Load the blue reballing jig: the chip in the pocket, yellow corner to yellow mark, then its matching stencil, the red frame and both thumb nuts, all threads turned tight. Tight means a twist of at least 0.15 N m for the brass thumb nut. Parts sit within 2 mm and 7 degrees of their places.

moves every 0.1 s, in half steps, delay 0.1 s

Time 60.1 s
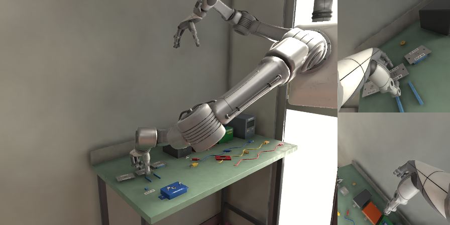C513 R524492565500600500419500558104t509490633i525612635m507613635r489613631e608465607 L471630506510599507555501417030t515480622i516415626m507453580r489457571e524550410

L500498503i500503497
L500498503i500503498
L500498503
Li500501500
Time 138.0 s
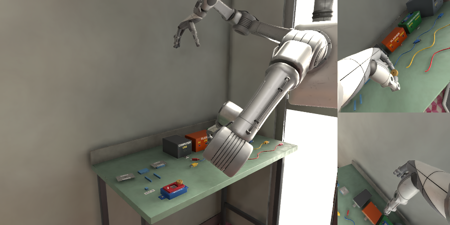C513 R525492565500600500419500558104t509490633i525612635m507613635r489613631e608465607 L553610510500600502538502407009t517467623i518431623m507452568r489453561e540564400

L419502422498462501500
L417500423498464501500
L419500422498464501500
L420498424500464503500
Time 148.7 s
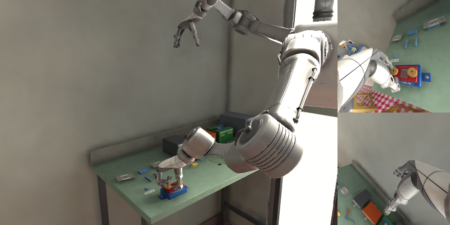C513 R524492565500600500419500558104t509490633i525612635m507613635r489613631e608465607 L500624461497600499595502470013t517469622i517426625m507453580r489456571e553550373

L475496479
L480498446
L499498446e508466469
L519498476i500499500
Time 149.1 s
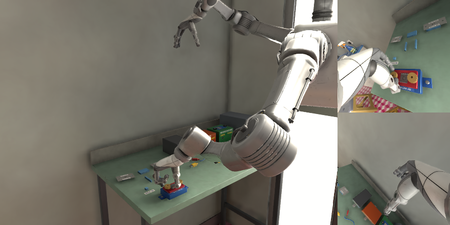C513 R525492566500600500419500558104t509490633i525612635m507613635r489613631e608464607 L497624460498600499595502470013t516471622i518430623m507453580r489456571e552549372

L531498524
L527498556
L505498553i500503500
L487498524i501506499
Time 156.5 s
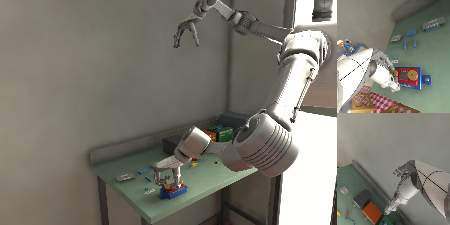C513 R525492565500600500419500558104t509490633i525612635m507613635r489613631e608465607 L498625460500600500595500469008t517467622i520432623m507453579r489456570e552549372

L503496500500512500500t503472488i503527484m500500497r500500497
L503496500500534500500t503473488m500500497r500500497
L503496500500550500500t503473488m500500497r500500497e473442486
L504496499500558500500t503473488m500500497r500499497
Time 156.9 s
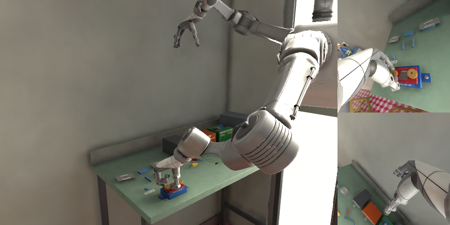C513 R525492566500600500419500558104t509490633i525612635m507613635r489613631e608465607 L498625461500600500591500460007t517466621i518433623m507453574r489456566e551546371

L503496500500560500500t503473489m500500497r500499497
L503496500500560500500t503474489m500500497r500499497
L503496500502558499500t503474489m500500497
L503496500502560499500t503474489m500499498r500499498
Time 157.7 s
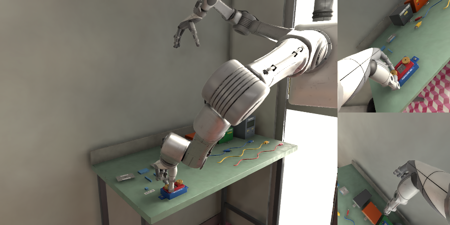C513 R525492565500600500419500558104t509490633i525612635m507613635r489613631e608464607 L499625461500600500531500405006t517465621i518433623m507452568r489454561e534519375

L503498500500550500500t502474489
L503496500500552500500t502474489
L503496500499556498500t502474489e434446598
L503496500497560500500t502474489i506528483
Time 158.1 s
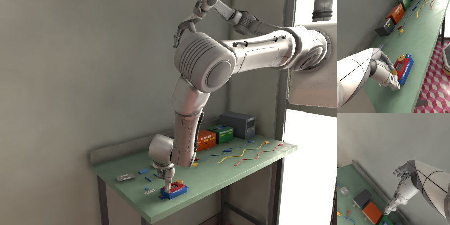C513 R525492565500600500419500558104t509490633i525612635m507613635r489613631e608464607 L498625461499600501496501400007t517465621i518433623m507452568r489454560e520505388

L499496498497558500500t503473489i506526485e458484577
L494496500497546500500t502474489
L494496502497532500500t502475489e481502540
L493496504499522498500t502476489
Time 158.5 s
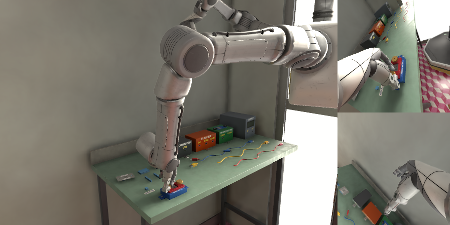C513 R525491565500600500419500558104t509490633i525612635m507613635r489613631e608464607 L500625460499600501459501409003t518463621i519435623m507452568r489454560e513500401

L491496505499520498500t502476489i505524485
L488492510498520501500t501480490i504519487e491504523
L488492510498522501500t501480491e491510521
L489492512500534500500t502477490i504522487e489514527
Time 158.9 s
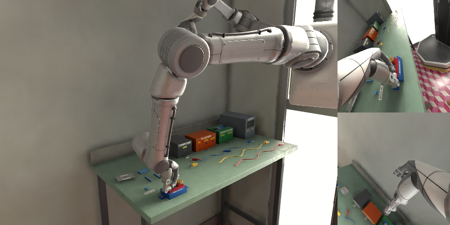C513 R525491565500600500419500558104t509490633i525612635m507613635r489613631e608465607 L500625459500600500446500416000t518458620i520441621m507452568r489454560e511501405

L489492512500544500500t502477490e485514539
L490492513498532501500t502478490i504521487e487512532
L492492515498514501500t502477489i504521486e494504518
Lt502478489i504520486
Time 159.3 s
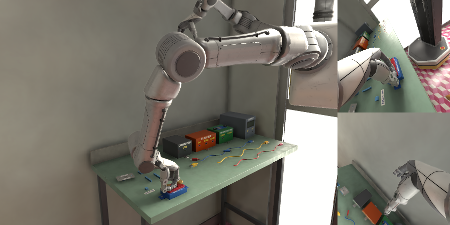C513 R524492565500600500419500558104t509490633i525612635m507613635r489613631e608465607 L500625458500600500427500432000t519454619i521445620m507452568r489454560e510503408

Lt502477489i504521486
L503498503t502477488
L503498503t503476487i505522484
Lt503475487
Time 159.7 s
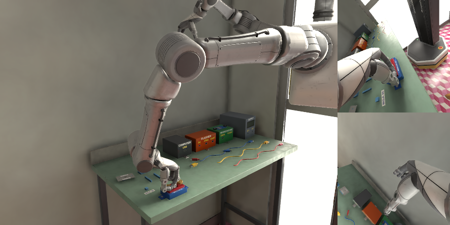C513 R525491565500600500419500558104t509490633i525612635m507613635r489613631e608465607 L500625458500600500426500433000t519454620i521446621m507452568r489454560e510503408

Lt503475487
Lt503475486i505522483
L503498500500500500500t503475486
hold
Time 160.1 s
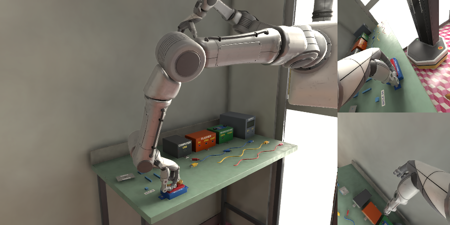C513 R525492565500600500419500558104t509490633i525612635m507613635r489613631e608465607 L500625458500600500426500433000t519454621i520446622m507452568r489454560e510503408

Lt505476486i505521483
Lt505477486
Lt505478486i505520483
L503498500t505478487i506519484
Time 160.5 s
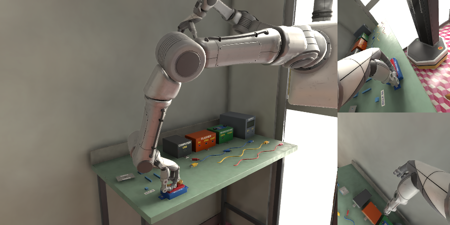C513 R525492566500600500419500558104t509490633i525612635m507613635r489613631e608465607 L500625458500600500426500433000t519454620i520446621m507452568r489454560e510503407

Lt505478487
Lt505479488i506518485
Li506517485
Lt505480488
Lt503486491i504512489m500500501r500500501
Lt500502498i502496498m500501505r500502505
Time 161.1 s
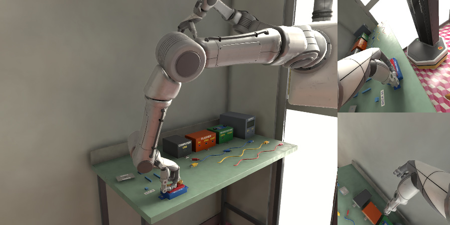C513 R525492565500600500419500558104t509490633i525612635m507613635r489613631e608464607 L500625457500600500426500433000t519455619i520445620m507452568r489454560e510503407

Lt497519503i499479504m500501510r500503508
Lt496524504i498475505m500501507r500501506
Lt497519504i497482505m500500507r500501506
Lt499507501i498494501m500500504
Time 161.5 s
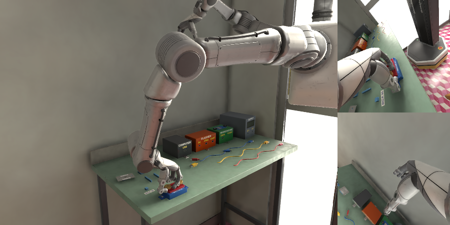C513 R525492565500600500419500558104t509490633i525612635m507613635r489613631e608464607 L500625457500600500426500433018t516473621i519425623m507453576r489456568e510503407

Lt500500501i499500501
Lt500498500i499502501r500500501
Lt500497500i499503501
Li499504501
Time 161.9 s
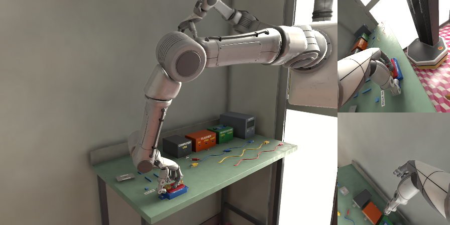C513 R525492565500600500419500558104t509490633i525612635m507613635r489613631e608464607 L500625457500600500426500433021t515476622i518424623m507453580r489457571e510503407

Lt500498500i499504500
Lt500502500i500502500
L498498507500498500500t500499500i499500500
L494492518498494501500
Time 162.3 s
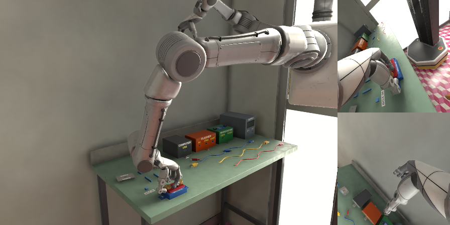C513 R525492565500600500419500558104t509490633i525612635m507613635r489613631e608464607 L500625458500600500426501433018t516475622i518428623m507453580r489457571e510503407

L493490519498486501500i499499500e502508496
L498492513498474501500i500499500
L501496504500462500500
L501496504501454502500
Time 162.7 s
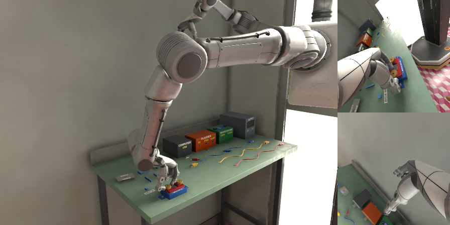C513 R524492566500600500419500558104t509490633i525612635m507613635r489613631e608464607 L498624461500600499436500423017t516473622i517426624m507453580r489457571e511504406

L500496503501448502500
L501498504501444502500
L500498506501444502500
L500498506501444502500
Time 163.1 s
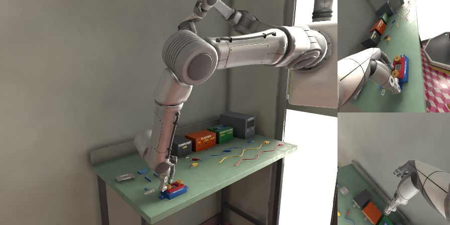C513 R525492565500600500419500558104t509490633i525612635m507613635r489613631e608464607 L498624462500600500468500405017t516473622i517426624m507453580r489457571e515504397

L500498506500444500500
L501498504500442500500
L501498504500444503500
L503498503500444503500t500498500
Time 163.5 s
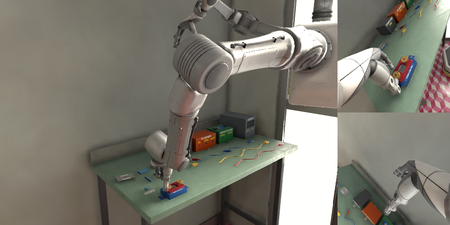C513 R525492565500600500419500558104t509490633i525612635m507613635r489613631e608465607 L497624462501600499508499400019t516474622i517426624m507453580r489457571e521507387

L501498504501448502500t501497500
L501500504501454502500
L502500506501464502500t501496500
L502502506501476502500t501495500
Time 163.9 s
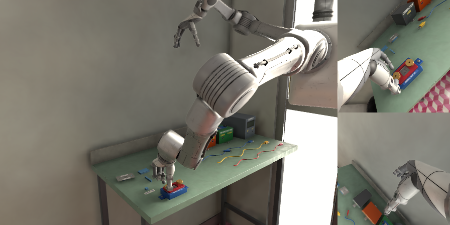C513 R525491565500600500419500558104t509490633i525612635m507613635r489613631e608465607 L496624462501600499542499409020t515475622i517426624m507453580r489457571e531518377

L502502506501486502500t501494500
L505500506
Lt501492499
hold
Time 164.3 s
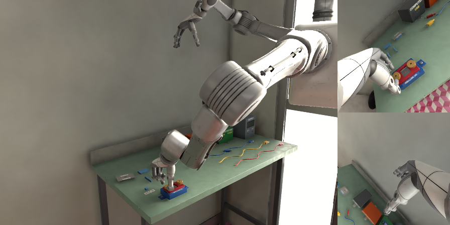C513 R525492565500600500419500558104t509490633i525612635m507613635r489613631e608465607 L496624462501600500550499413020t515476623i517426624m507453580r489457571e534522375

Lt502491499
hold
hold
Lt502490499
Lt502490498
hold
Lt502490498
Lt502489498
hold
L505500509
Lt502488498
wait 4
Lt502488497
Lt502487497
hold
hold
L508500506
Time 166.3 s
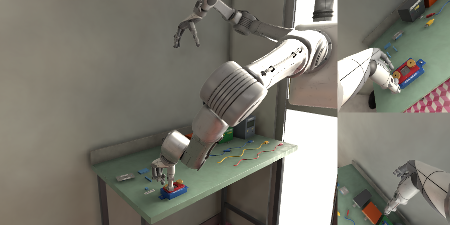C513 R525492565500600500419500558104t509490633i525612635m507613635r489613631e608465607 L496624462500600499550499413018t516473622i517426624m507453580r489457571e534522374

L511500501
L514500498t502487498
L515500496t502489498
L514500498t502492498
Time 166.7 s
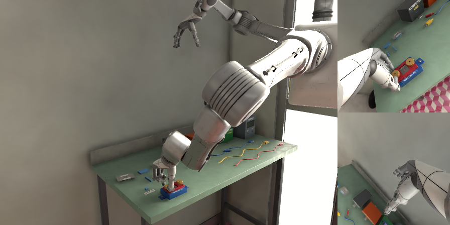C513 R524492565500600500419500558104t509490633i525612635m507613635r489613631e608465607 L497624460500600500550499413012t517468622i517426624m507453580r489457571e535522373

Lt501495499
Lt501497499
Lt500499500
Lt500500499
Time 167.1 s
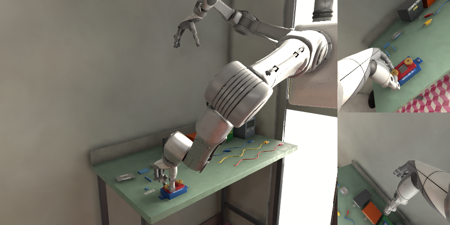C513 R525492565500600500419500558104t509490633i525612635m507613635r489613631e608465607 L498624460500600500550500413010t517466621i517426624m507453580r489457571e536522373

Lt500501500
Lt500501500
Lt500502501
Lt500502501
Lt500503501
hold
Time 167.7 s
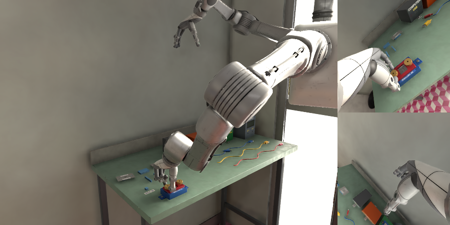C513 R525492565500600500419500558104t509490633i525612635m507613635r489613631e608465607 L498624461500600500550500413014t516470622i517426624m507453580r489457571e536522373

Lt500503500
Lt500496500i500504500
L501500502i501505500
Li501505500
Lt500501500i501505500
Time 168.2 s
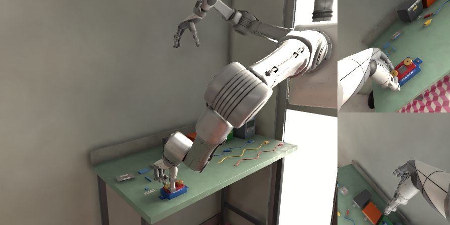C513 R525492565500600500419500558104t509490633i525612635m507613635r489613631e608465607 L498625461500600500550500413011t517468622i518430624m507453580r489457571e536522373

Lt500499500i500501500
Lt501488496i502511495m500500498r500500498
Lt503476492i504521489m500500496r500500497
Lt503470487i505527484r500500497
Lt503473489i503524486m500500497r500500497
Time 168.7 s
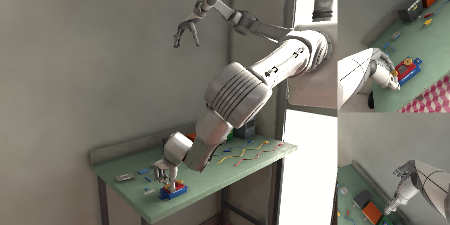C513 R525492565500600500419500558104t509490633i525612635m507613635r489613631e608465607 L498625461501600500550500413007t517466622i521433623m507453577r489457569e536523373

Lt503473489i502525486m500500497r500500497
Lt503472488i503526485m500500497r500500497
Lt503472488m500500497r500500497
Lt503472488i504525485m500500497r500499497
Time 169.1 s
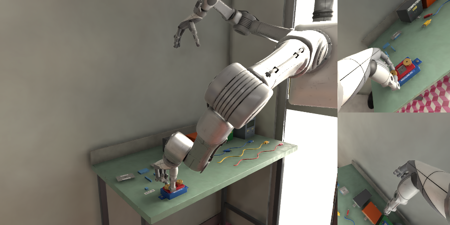C513 R525492565500600500419500558104t509490633i525612635m507613635r489613631e608465607 L499625461501600500550500413006t517465622i520434623m507453573r489457565e536523373

Lt504472488m500500497r500499497
Lt504472488m500500497
Lt503472487m500499497r500499498
Lt503472487
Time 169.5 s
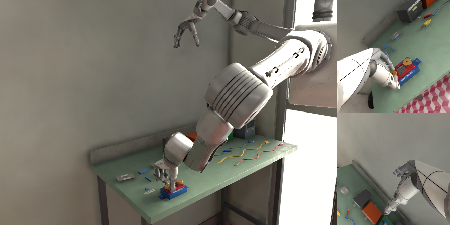C513 R525492565500600500419500558104t509490633i525612635m507613635r489613631e608465607 L499625461501600500550500413006t517465622i519434623m507453570r489456562e536523373

Lt504472487r500499499
Lt504472488r500498499
Lt504472488
Lt504472488
L496496498t503477491i503520489m500499499
L495496497t502483494i502515493
Lt502487496i501512495
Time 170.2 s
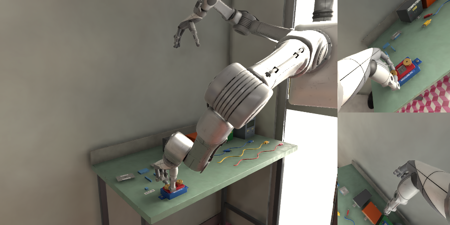C513 R525492565500600500419500558104t509490633i525612635m507613635r489613631e608465607 L499625461501600500550500413006t517465621i521434623m507451568r489453560e536523373

Lt502489497i499509496
Lt502491498i500508497
Lt502492498i500506498
Lt502492498i500505498
Lt502493498i500505498
Li500504498
L503498500500500500500t502494498
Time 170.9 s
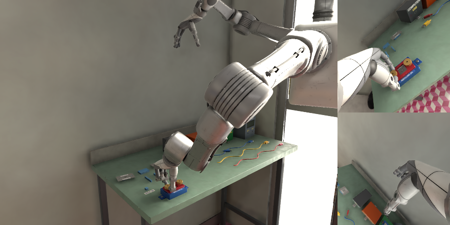C513 R525492565500600500419500558104t509490633i525612635m507613635r489613631e608465607 L499625461501600500549500413009t517467622i519433624m507451567r489453560e536523373

Lt502494498
Lt502494498
Lt502494499m500501501
Lt502494499
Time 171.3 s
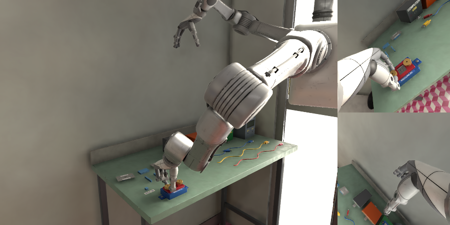C513 R524492565500600500419500558104t509490633i525612635m507613635r489613631e608465607 L499625461501600500549500413009t517467622i519432623m507451567r489453560e536523373

L503498500
L503498500
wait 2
Lt501496499i500503499
Lt500499500i500501500
Lt500501500i500499500
hold
Lt500501500i500499500
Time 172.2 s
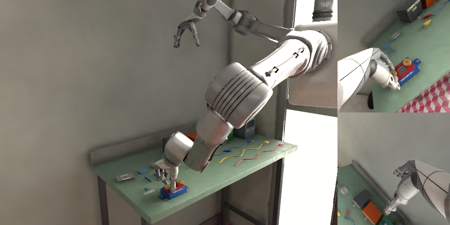C513 R525492565500600500419500558104t509490633i525612635m507613635r489613631e608465607 L499625461501600500549500413010t517468622i518431624m507452568r489453560e536523373

Lt500501500i500499500
Lt500502500i500498500
Lt500502500
hold
L499498498m500501504r500502504
L496498498500500503500i499500500m500500506r500501505
Lm500500506r500501506
